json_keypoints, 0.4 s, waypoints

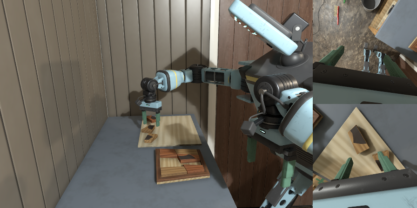R 486 -500 89, 0 1 -100, 67 -74 0, 70. L 374 217 204, 0 0 -100, 0 -100 0, 110. Base. Camera 784 650 545, -26 -92 -28, -96 29 -4
{"right": {"points": [485.6, -500.6, 208.6, 455.6, -466.4, 88.8, 516.3, -532.9, 88.5]}, "left": {"points": [373.8, 217.5, 323.6, 373.9, 152.0, 203.8, 373.6, 282.0, 203.3]}, "base": [0.0, 0.0, 0.000]}

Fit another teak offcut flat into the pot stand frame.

{"right": {"points": [480.0, -583.8, 192.0, 445.4, -555.5, 71.9, 515.2, -612.2, 72.1]}, "left": {"points": [373.8, 217.4, 323.7, 374.0, 152.1, 203.9, 373.7, 282.1, 203.5]}, "base": [-0.1, -0.2, 0.000]}
